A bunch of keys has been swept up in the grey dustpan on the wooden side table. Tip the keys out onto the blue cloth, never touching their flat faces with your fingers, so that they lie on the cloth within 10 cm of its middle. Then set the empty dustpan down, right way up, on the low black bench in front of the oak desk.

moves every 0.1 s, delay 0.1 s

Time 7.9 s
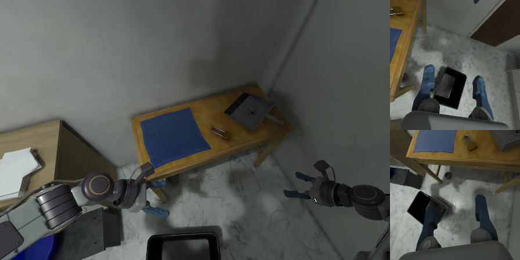C557 R584642287451577542569505572072e588549268 L481625271573569502523479405072e419552221

hold
B500497501
B501489503
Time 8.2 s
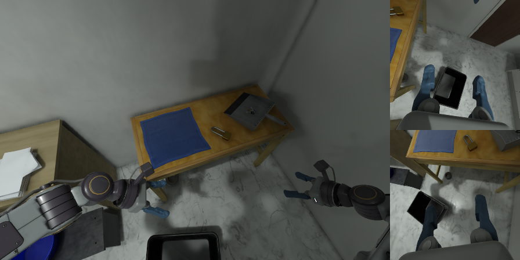C557 R584642287451577542569505572072e588549268 L481625271573569502523479405072e419552221

B503479507
B505468510
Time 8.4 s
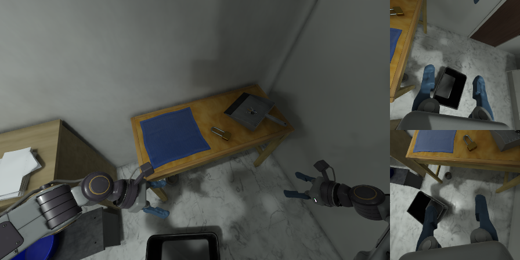C557 R583642287451577542569505572072e588549269 L481625271573569502523479405072e419552222

B506459513
B507451515
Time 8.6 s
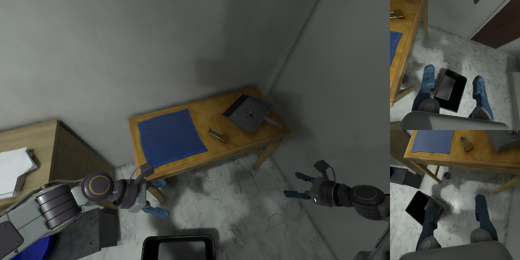C557 R583642287451577542569505572072e587549267 L481625271573569502523479405072e417552221

B508444517
B508439519
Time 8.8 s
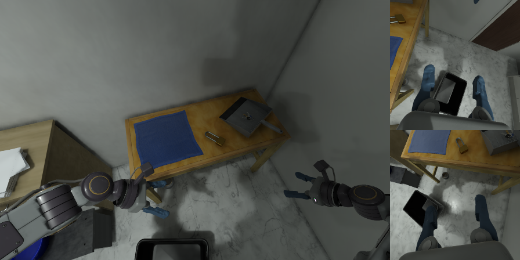C557 R584642287451577542569505572072e586549267 L481625271573569502523479405072e416552221

B509436521
B510434521
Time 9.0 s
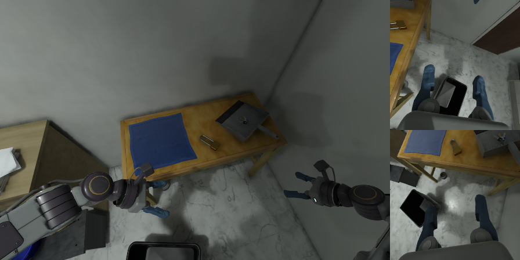C557 R584642287451577542569505572072e585549266 L481625271573569502523479405072e416552221

B510434521
B509436520
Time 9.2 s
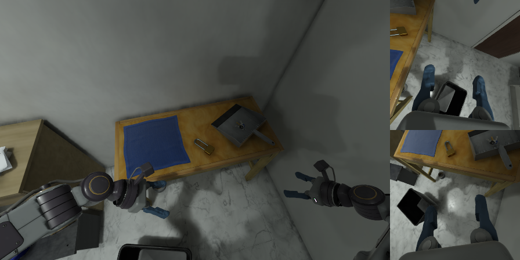C557 R584642287451577542569505572072e585549266 L481625271573569502523479405072e416552221

B509440519
B508446517
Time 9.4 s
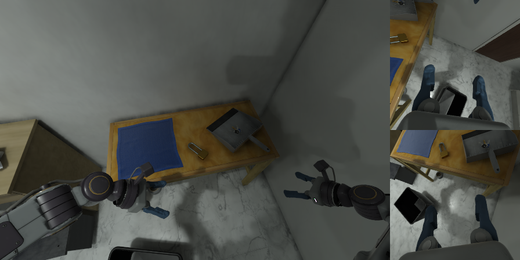C557 R584642288451577542569505572072e585549266 L481625271573569502523479405072e416552221

B507452515
B505460513
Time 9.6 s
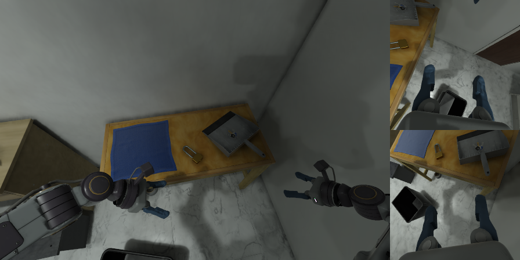C557 R584642288451577542569505572072e586549267 L481625271573569502523479405072e417552221

B504469510
B503479507
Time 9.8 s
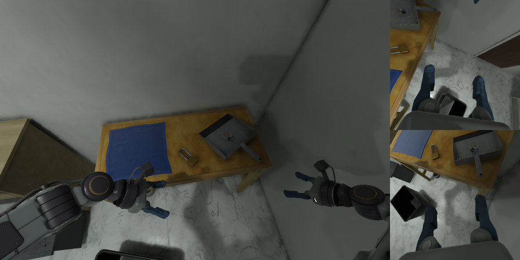C557 R584642288451577542569505572072e587549267 L481625271573569502523479405072e417552221

B502490503
hold
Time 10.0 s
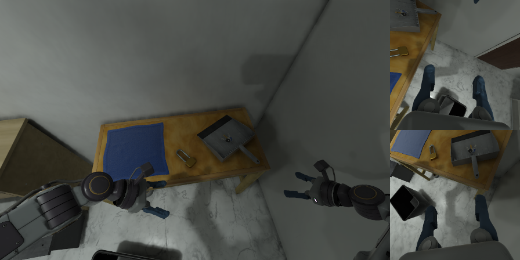C557 R584642288451577542569505572072e588549268 L481625271573569502523479405072e418552221

hold
hold
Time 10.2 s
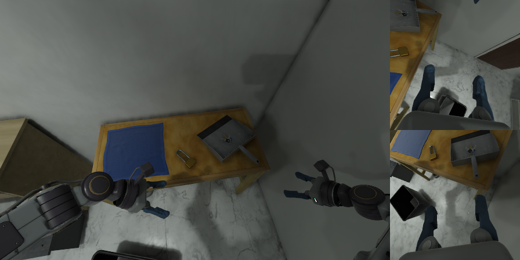C557 R584642287451577542569505572072e588549268 L481625271573569502523479405072e419552222

hold
hold
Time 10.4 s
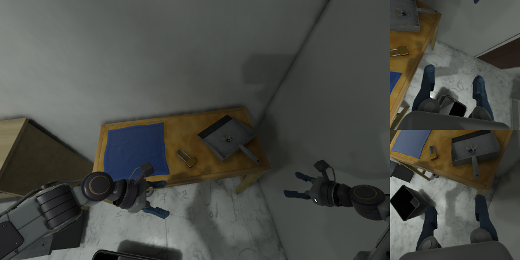C557 R584642287451577542569505572072e588549268 L481625271573569502523479405072e419552222

hold
R499501501500500500480
R498508509500501499500
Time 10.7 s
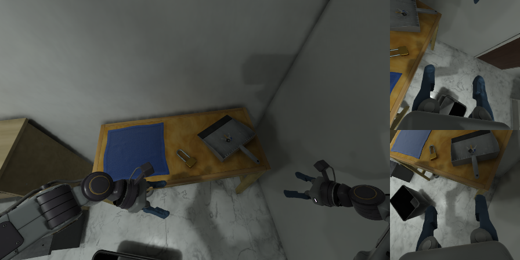C557 R584642287451577542569505572072e588549268 L481625271573569502523479405072e419552221

R496517519500502499500
R493527531499503498500
